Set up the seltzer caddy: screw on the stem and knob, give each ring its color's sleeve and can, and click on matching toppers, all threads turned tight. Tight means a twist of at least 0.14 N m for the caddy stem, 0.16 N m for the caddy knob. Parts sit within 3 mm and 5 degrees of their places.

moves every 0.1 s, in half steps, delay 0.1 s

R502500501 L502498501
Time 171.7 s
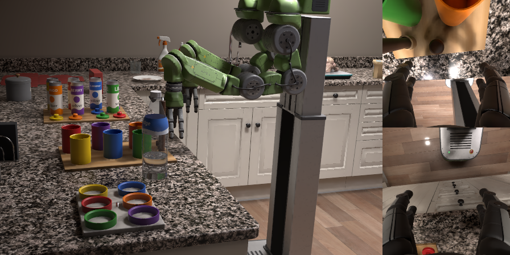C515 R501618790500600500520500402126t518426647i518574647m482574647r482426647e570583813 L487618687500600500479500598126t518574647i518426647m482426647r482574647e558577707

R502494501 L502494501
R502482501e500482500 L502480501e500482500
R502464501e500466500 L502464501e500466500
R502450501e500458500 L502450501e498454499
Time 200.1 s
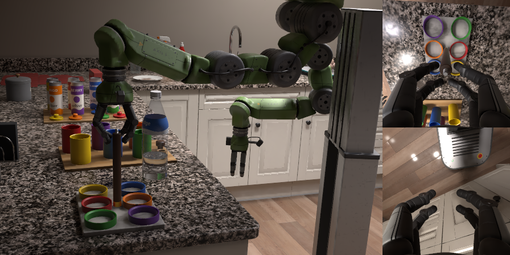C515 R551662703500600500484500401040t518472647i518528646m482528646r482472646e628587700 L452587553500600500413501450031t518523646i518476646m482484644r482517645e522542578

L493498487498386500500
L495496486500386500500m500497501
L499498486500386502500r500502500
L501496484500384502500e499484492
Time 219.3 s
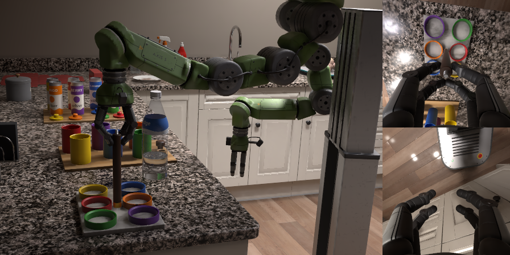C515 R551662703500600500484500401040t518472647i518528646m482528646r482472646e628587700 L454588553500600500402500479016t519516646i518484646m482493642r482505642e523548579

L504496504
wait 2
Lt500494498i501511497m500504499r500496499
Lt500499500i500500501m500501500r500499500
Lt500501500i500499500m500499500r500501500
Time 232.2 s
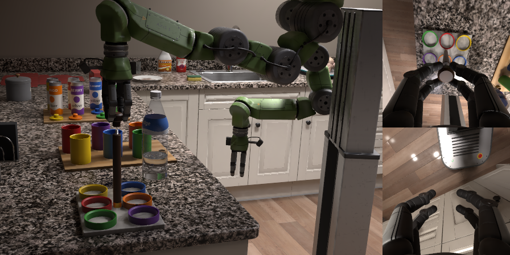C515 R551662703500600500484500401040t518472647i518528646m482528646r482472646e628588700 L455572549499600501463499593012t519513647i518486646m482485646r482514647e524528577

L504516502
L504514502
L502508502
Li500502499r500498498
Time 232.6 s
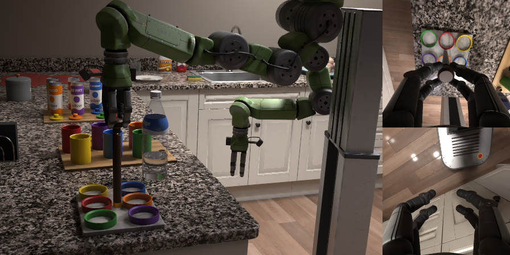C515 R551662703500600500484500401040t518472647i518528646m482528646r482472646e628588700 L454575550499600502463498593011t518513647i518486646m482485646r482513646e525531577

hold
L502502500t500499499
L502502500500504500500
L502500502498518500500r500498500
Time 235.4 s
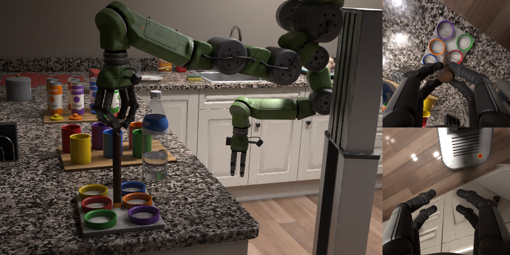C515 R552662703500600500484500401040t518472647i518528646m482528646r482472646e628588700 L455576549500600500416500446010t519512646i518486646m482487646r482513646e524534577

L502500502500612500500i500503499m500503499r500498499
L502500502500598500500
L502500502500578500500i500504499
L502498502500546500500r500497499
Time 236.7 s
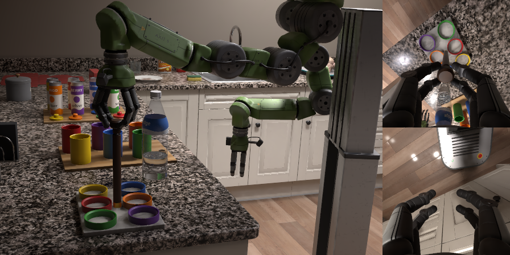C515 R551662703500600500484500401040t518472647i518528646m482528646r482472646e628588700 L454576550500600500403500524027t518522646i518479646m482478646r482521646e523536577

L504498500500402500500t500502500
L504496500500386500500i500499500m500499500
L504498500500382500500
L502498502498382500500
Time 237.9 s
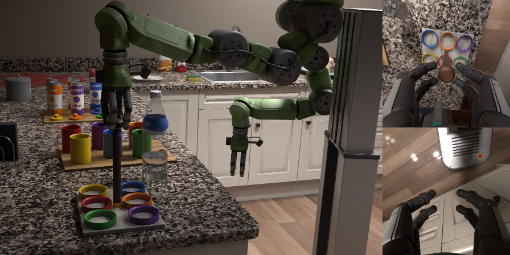C515 R552662703500600500484500401040t518472647i518528646m482528646r482472646e628589700 L454575549500600500557500418035t518525647i518474647m482474647r482525647e524530577

L502498502500382500500e498498500
L502498500498382500500e500498500
L502498500498382500500e500502500
L504498502500380502500e498502500
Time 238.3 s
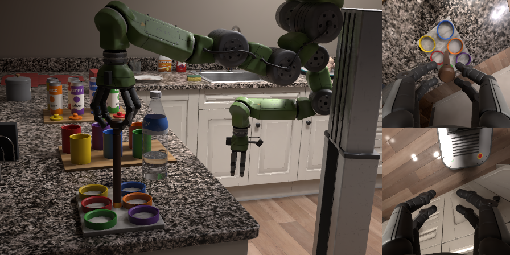C515 R551662703500600500484500401040t518472647i518528646m482528646r482472646e628588700 L454576549501600500598499478035t518525647i518474647m482474647r482525647e524529577

L504498502500382502500e500500500
L504498502500382500500e500498500
L502496502500382500500e498500500
L502496502500382500500e498500500
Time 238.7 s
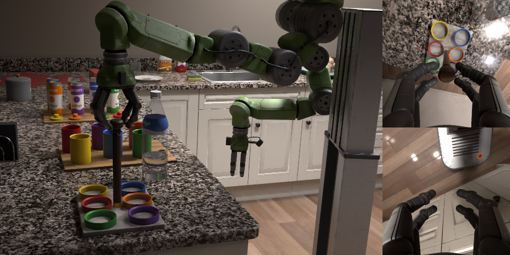C515 R551662703500600500484500401040t518472647i518528646m482528646r482472646e628588700 L455576549500600500580500560035t518525647i518474647m482474647r482525647e525529577

L502498502500382500500e500500500
L504498502500382500500e500500500
L504498500498384500500e500502500
L504498500498398502500
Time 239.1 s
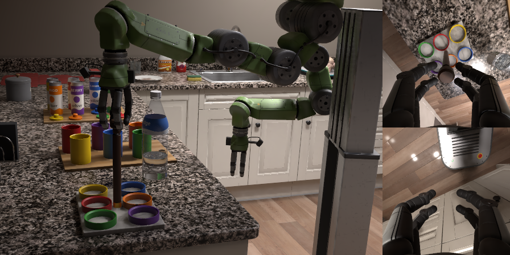C515 R551662703500600500484500401040t518472647i518528646m482528646r482472646e628588700 L454575550500600501507499600035t518525647i518474647m482474647r482525647e524529577

L502498502500418502500
L502498502500452500500
L502496502500482500500
hold
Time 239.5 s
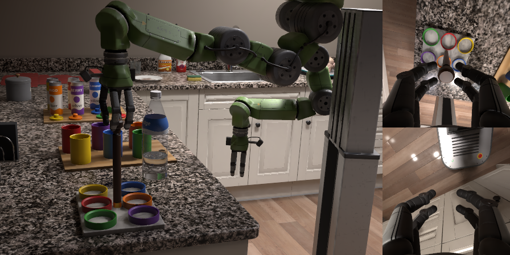C515 R552662703500600500484500401040t518472647i518528646m482528646r482472646e628588700 L454575549500600500451500587035t518525647i518474647m482474647r482525647e525527577

hold
L504498502500504500500t500497500i500503500m500503500r500497500
L504498502500506500500t500491500i500509500m500509500r500491500
L502498500500506500500t500497499i500504499m500505499r500495499e498508500
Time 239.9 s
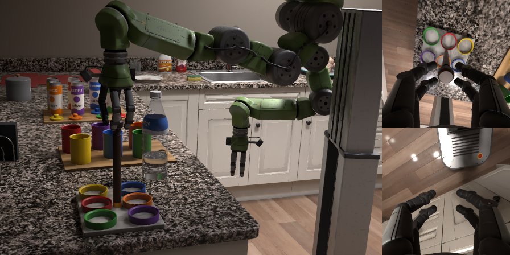C515 R551662703500600500484500401040t518472647i518528646m482528646r482472646e628588700 L454575549500600500450500587034t518525647i518475647m482475647r482525647e525527577

Re500498500 L502500500500510500500t500487495i500519493m500519493r500481493
L502498502500526500500t500496500i500504500m500504500r500496500
L502498502500548500500t500499502i500501502m500497502r500503502
Re500502500 L502498502500578500500t500498499i500506498m500508497r500492497e494522499
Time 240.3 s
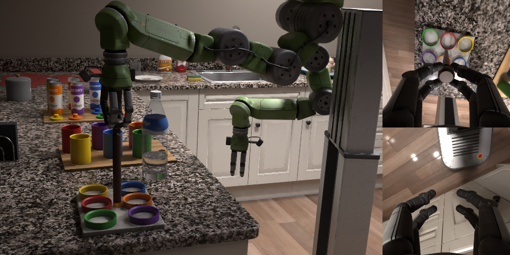C515 R551662703500600500484500401040t518472647i518528646m482528646r482472646e628588700 L454575549500600500464500593013t518515645i518486645m482485646r482515646e525529577

L502498502500600500500t500485493i500523489m500525488r500475488
L502498502500612500500t500479488i500531481m500533481r500467481
L502496502500614500500t500483491i500526485m500526486r500473485
L502496502500614502500t499487493i500523488m500522488r500475487e496506500
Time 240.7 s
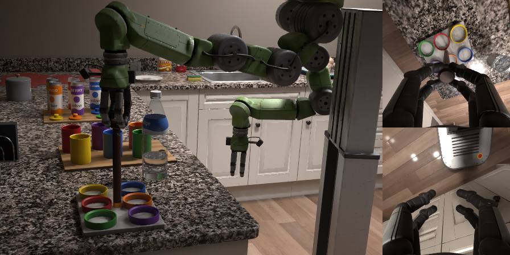C515 R551662703500600500484500401040t518472647i518528646m482528646r482472646e628588700 L455576549501600500524500597006t519511644i518489644m482489644r482512644e524533577

L502496502500614502500t499488494i500521489m500520489r500477488e498498500
L504496502500614500500t499489495i500520490m500520490
Re498502500 L502496502500614500500m500519490r500477489e498496500
L502496502500616500500
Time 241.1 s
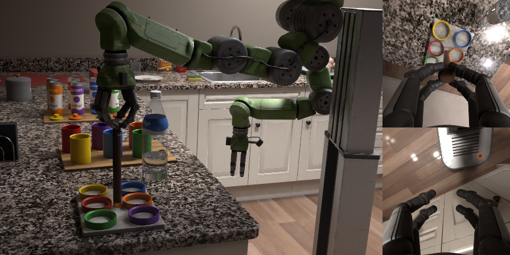C515 R551662703500600500484500401040t518472647i518528646m482528646r482472646e628588700 L455576549500600500592500538006t519511644i518489644m482490644r482512644e524534577

Re498504500 L504496502500616500500e498496500
L502496502500614500500t499489495i500519491m500518491r500478489
L502496502500614500500t499490495e496498500
L504496500500614500500i500518491m500517491r500479489e498496500
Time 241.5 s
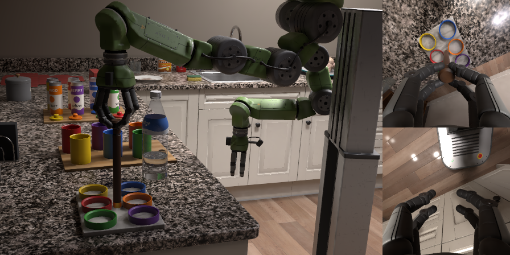C515 R551662703500600500484500401040t518472647i518528646m482528646r482472646e628588700 L454576549500600500594500467006t519511644i518489644m482490644r482512644e524534577

L504496500500614500500m501517492e498496500
L502496500500614500500r501479490e496500500
L502496500500614500500e496500500
L502496500500614500500e496498500
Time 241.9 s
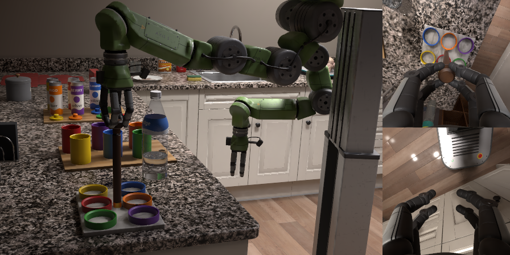C515 R551662703500600500484500401040t518472647i518528646m482528646r482472646e628588700 L455576550500600500530500405006t519511644i518489644m482489644r482512644e524534577

L502496500500614500500e498498500
L502496500500616500500e496500500
L502496500500616500500e496500500
L502496500500614500500t499491496i501518491m501517492r501480490e498498500
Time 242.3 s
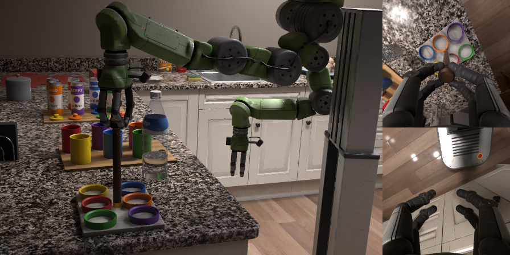C515 R552662703500600500484500401040t518472647i518528646m482528646r482472646e628588700 L455576550500600500450500414006t519511644i518489644m482489644r482512644e524535577

L502496500500614500500e498496500
L502496500500614500500e500498500
L500496500500612500500e500498500
L500496500500598502500
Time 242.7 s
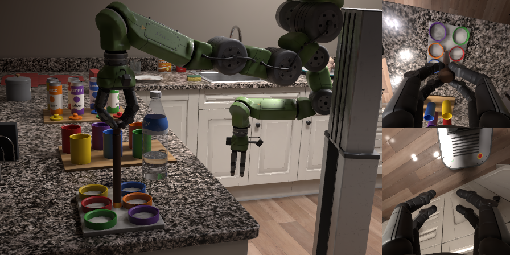C515 R552662703500600500484500401040t518472647i518528646m482528646r482472646e628588700 L455576549500600500402500478006t519511644i518489644m482489644r482512644e524534577

L500496502500578502500i501518491m501517491r501480490
L500496502500546500500t498492496i501517491m501517491r501480490
Li501517492m501517492r501481491
Li501517491m501516492r501481490
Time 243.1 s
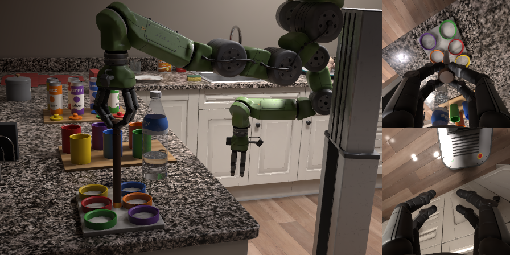C515 R552662703500600500484500401040t518472647i518528646m482528646r482472646e628588700 L455576549500600500403500525006t519511644i518489644m482489644r482512644e523536576

Li501517492m501517492r501481491
Lt499494497i501513494m501513494r501485493
L502496502500496502500t500498499i500505498m500505498r500495498
L502496502500494502500t500501500i500499500m500499500r500501500
L502496502500484500500t500501500i500499500m500499500r500501500
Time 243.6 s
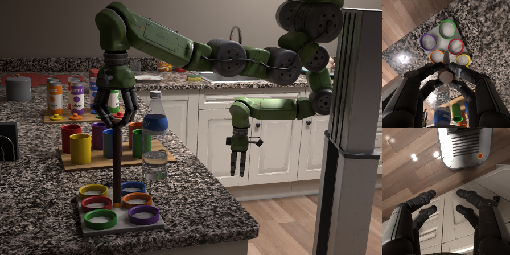C515 R551662703500600500484500401040t518472647i518528646m482528646r482472646e628588700 L455576549500600500403500524007t519512644i518488644m482488644r482512644e523536577

L502496502500470500500t500502500i500499500m500499500r500502500
L502496502498436500500t500502500i500498500m500499500r500502500
L502498502498402500500t499507500i500493500m500494500r500507500
L502498502500386500500t499509502i500489501m500490501r500510501
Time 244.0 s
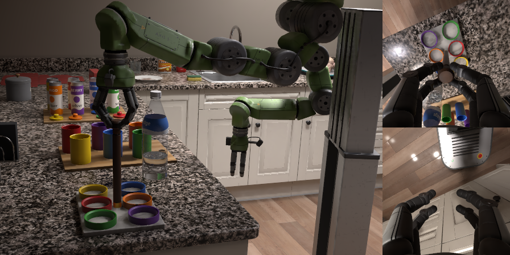C515 R551662703500600500484500401040t518472647i518528646m482528646r482472646e628588700 L454576549500600500400500500012t519514644i518486645m482485645r482515645e524534577

L502498502500384500500t500508502i500488501m500489501
L504498500500382500500i500493501m500494501r500505501e504486502
L504498502500382500500t500503501i500498501r500502501e500500500
L504498502500382500500
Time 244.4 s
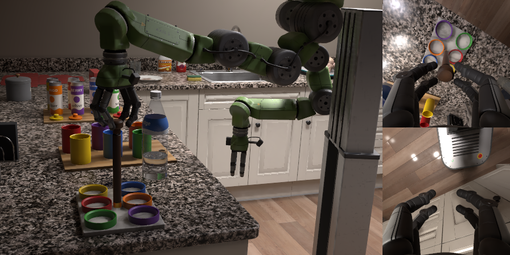C515 R551662703500600500484500401040t518472647i518528646m482528646r482472646e628588700 L454576549500600500433500426033t519523646i518474646m482474646r482524646e525529577

L502496502498382500500e500494500
Re500496500 L502498502498384500500e498502500
L504500502500382500500e498508500
L502498502500382502500e498502498
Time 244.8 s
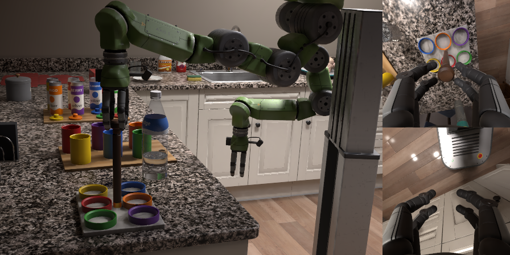C515 R552662703500600500484500401040t518472647i518528646m482528646r482472646e628589700 L454576549500600500512500401035t518525647i518474646m482474646r482525647e525529577

L504500500500382500500e498500498
L502496500500382500500e498498500
L504498500500382500500e498500500
L504498502500382500500e498500500
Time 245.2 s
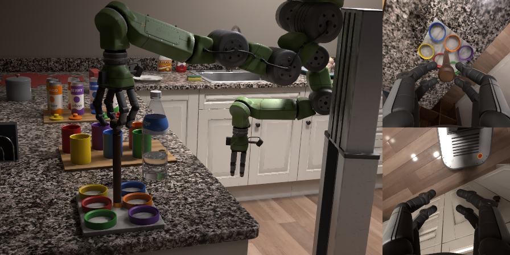C515 R551662703500600500484500401040t518472647i518528646m482528646r482472646e628588700 L454576549500600500583500444035t518525647i518474646m482474646r482525647e524529577

L504498502500384500500e498500500
L502498502500382502500e498502500
L502498502500382502500e498502500
L504498502500382500500e498498500
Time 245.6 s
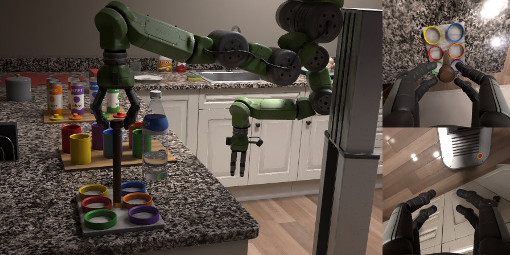C515 R551662703500600500484500401040t518472647i518528646m482528646r482472646e628588700 L454576549500600500597500526035t518525647i518474646m482474646r482525647e525530577

L504496500500384500500e498498500
L502498500498382500500e498500500
L502498502498382500500e500500500
L502498502500382500500e498500500
